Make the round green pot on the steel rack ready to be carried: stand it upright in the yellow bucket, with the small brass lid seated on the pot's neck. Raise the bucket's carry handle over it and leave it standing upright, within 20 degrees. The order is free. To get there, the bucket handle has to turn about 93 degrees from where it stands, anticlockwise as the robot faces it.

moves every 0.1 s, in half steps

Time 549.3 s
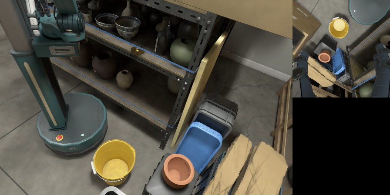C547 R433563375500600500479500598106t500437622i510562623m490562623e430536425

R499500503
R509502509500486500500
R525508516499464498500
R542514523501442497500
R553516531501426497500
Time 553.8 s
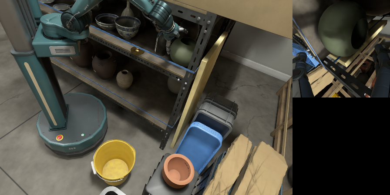C547 R551604445551571548552430549106t500431620i510559624m490559624e469548435

Rt500486491i500482504m500482504
Ri500482503m500482503
Ri500487501m500487501
Ri500491499m500491499
Ri500492498m500492498
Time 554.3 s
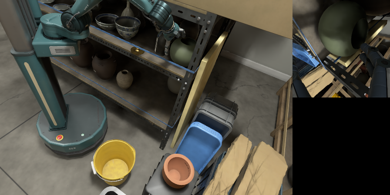C547 R551604445551571548552430549103t500420612i510538627m490538627e469548435

Ri500493498m500493498
Ri500493498m500493498
Ri500494498m500494498
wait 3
Rt500499499
R496498500
R496496500
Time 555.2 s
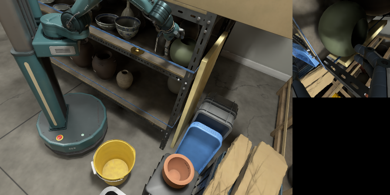C547 R551604445551571548552430549094t500420612i510528624m490528624e469548435

hold
Rt500499500
hold
hold
R506506511500502500500
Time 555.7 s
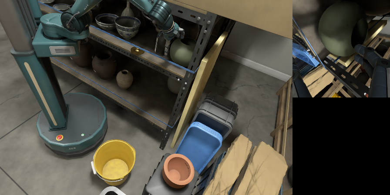C547 R551604445551571548552430549096t500418611i510528624m490528624e469547435

R519516522
R529522532500504500500
R532526535
R531526533497504499500
R528526530
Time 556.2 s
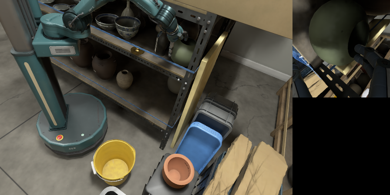C547 R559610453552572546554430548095t500418611i510528624m490528624e475552439

R521524527500502500500
R519524524
R516522517
R513520511
R506514508
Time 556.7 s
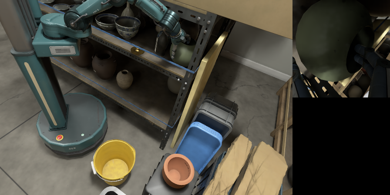C547 R564617458552572546554431547095t500419611i510528624m490528624e481557442

hold
hold
hold
hold
Ri500491500m500491500
Ri500484499m500484499
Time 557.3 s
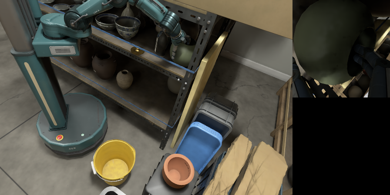C547 R565618459552572546554431547094t500419611i510527624m490527624e481558442

Ri500478494m500478494
Ri500479492m500479492
Ri500479491m500479491
Ri500481489m500481489
Ri500482487m500482487
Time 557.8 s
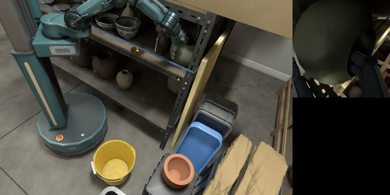C547 R565618459552572546554431547062t500419611i510495613m490495613e481558442

Ri500487488m500487488
Rt500501500i500487487m500491490
Ri500486484m500492488
Ri500488484m500492488
Rt500504502i500489484m500496490
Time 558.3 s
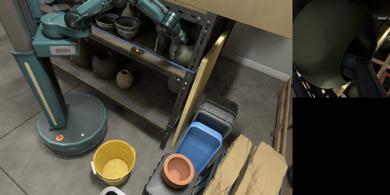C547 R565618459552572546554431547049t500417610i510481597m490481596e481558442

R496496497t500508504i500494487m500500493
R494484497503502496500t500512508i500499492m500503496
R488470495505502493500t500518511i500503496m500505497
R485462492505500493500t500521513i500506499m500505497
R481458490505498493500t500522512i500507499m500503495
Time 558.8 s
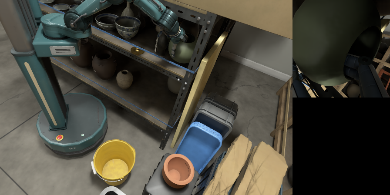C547 R563614457555569547552428545049t500423614i510485597m490488597e479555441

R480460488506500494500
R476462485506500494500
R468462483506500494500
R463462477504500495500
R459464474503500496500
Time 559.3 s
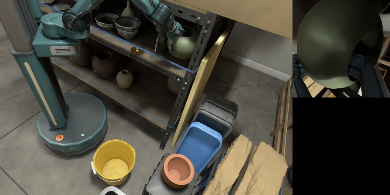C547 R556605452557566549550425543049t500427616i510490598m490490597e471548438

R456468469503500496500
R453474464
R450480459
R449486455
R447488451500498500500
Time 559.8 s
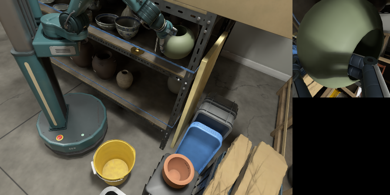C547 R543600441558565549550424542049t500427616i510490598m490491597e461542433

R443492444497498504500
R439494437496500505500
R435500430494500506500
R432504428493500508500
R432514428491502509500
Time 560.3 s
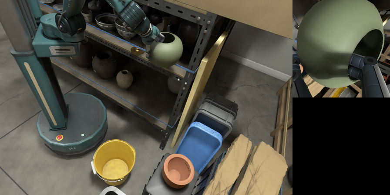C547 R526602423553572545555431547048t500428616i510490598m490491597e451540427

R432526428492504511500
R431536430492506511500
R433544434493508508500
R432548437495510507500
R432550437495510507500
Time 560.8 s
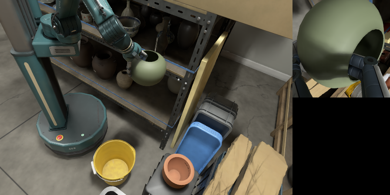C547 R510613406549579537563439547048t500428616i510491599m490491597e445540419

R431550435495510507500
R432550437495510507500
R432548437493512508500
R432548437493512508500
R433548438495510507500
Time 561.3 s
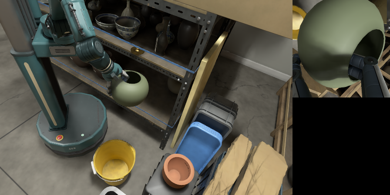C547 R490630386545585527574448543048t500428617i510491599m490491597e440543408

R436546439495510507500
R445538448495508507500
R456528460497506506500
R475512479
hold
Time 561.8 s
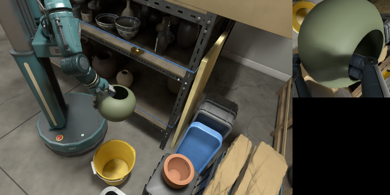C547 R479639375541588522579453540048t500428617i510491599m490491597e437547398

hold
hold
hold
hold
R496496502
R496500502e496504500
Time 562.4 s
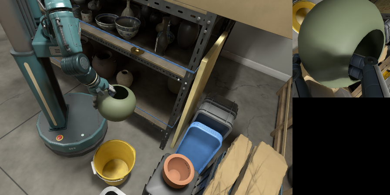C547 R479639375541589522579453541048t500428617i510491599m490491597e437547398

R498506501e496512500
R498512501e496518500
R498520501e498524501
R498526501e498530501
R499530503e496536502
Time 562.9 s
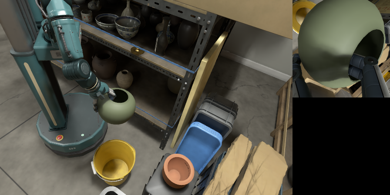C547 R479644375541589522579453540048t500428617i510491599m490491597e437553398

R496536502501502497500e496540500
R496542502e498544496
R498544501e500544496
R498542501e500542496
R498536501e499540498
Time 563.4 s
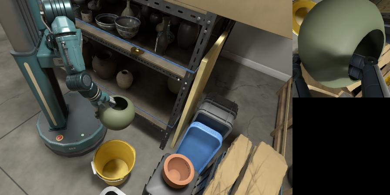C547 R479658375542588522579453540048t500429617i510491599m490491597e437565398

R498532501e496538500
R498532501e496538500
R496530502e496538502
R498532501e496538502
R498536501e497540499
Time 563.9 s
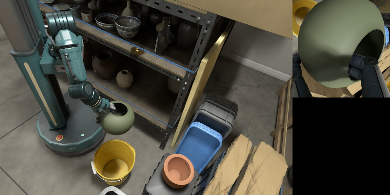C547 R479668375542588522579453540048t500429617i510491599m490491597e437576398

R498534501e497540499
R498536501e498540501
R496534502e498540501
R498536501e497540499
R498536501e497540499
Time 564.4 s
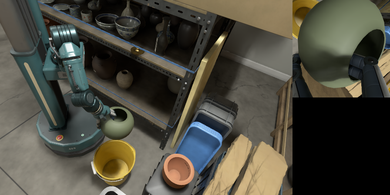C547 R479681375542588522579453540048t500429617i510491599m490491597e437588398

R498534501e496540500
R498536501e496540500
R496536502e497540499
R498534501e498538501
R498532501e498538501
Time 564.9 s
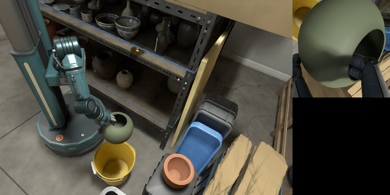C547 R479692375542588522579453540048t500429617i510491599m490491597e437599398

R498532501e496538500
R498532501e496538500
R497534499e497540499
R498534501e498540501
R498536501e498540501
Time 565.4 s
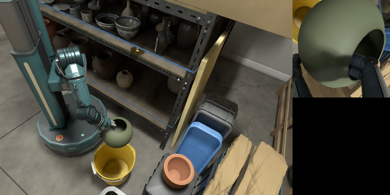C547 R479703375542588522579453540048t500429617i510491599m490491597e437610398

R498534501e496540500
R498538501e497542499
R498538501e497542499
R498536501e497540499
R497532499e496538502
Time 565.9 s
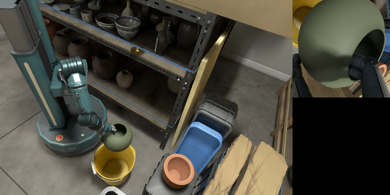C547 R479715375542588522579453540048t500429617i510491599m490491597e437622398

R498534501e498540501
R498536501e497540499
R498536501e497540499
R498534501e497540499
R498534501e496538502
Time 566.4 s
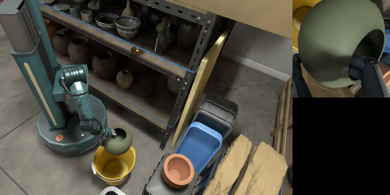C547 R479726375542588522579453540048t500429617i510491599m490491597e437633398

R497532499e496538502
R497532499e496538502
R498528501e495536503
R498524501e494534506
R498518501e496526505
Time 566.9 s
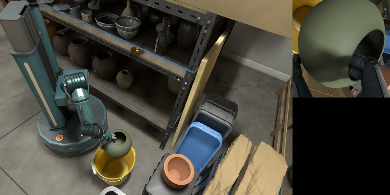C547 R479736375542588522579453540048t500429617i510491599m490491597e437644398

R500510500e497518499
R500504500e498510496
hold
hold
R490520499
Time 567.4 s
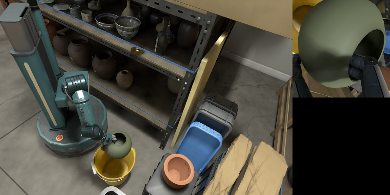C547 R479738375542588522579453540048t500429617i510491599m490491597e437646398

R482548496
R481572494
R484584495
R487590498499500498500
R494588501
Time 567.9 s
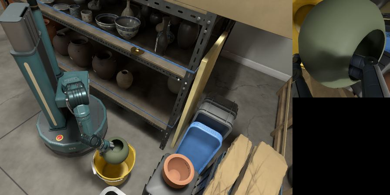C547 R475759374542588522579453540047t500429617i510491599m490491597e439659387

R498588501
R501588502
R501586502
R501586502
R500588500
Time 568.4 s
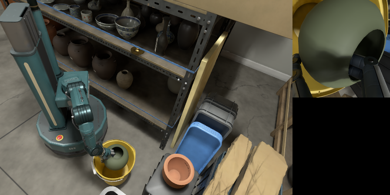C547 R476785374542588522579453540047t500429617i510491599m490491597e444681380

R501586502
R501586502
R500586500
R500580500
R500572500
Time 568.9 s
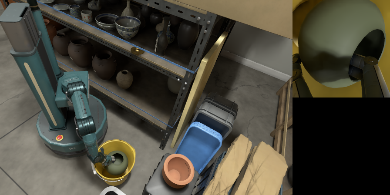C547 R476810375542588522579453540047t500429617i510491599m490491597e444706380

R500556500
R500540500
R502528499
R501524497
R499518498498500501500
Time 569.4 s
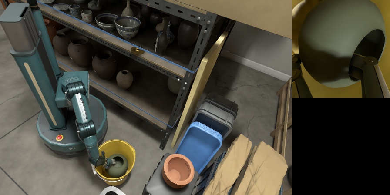C547 R477822375542588522579453540047t500429617i510491599m490491597e441721386

R496512497497500504500
R495506496497500504500
R493502495497500504500
R493502495496500505500t500489493
R493502495497500506500t500484489i500497496m500495495
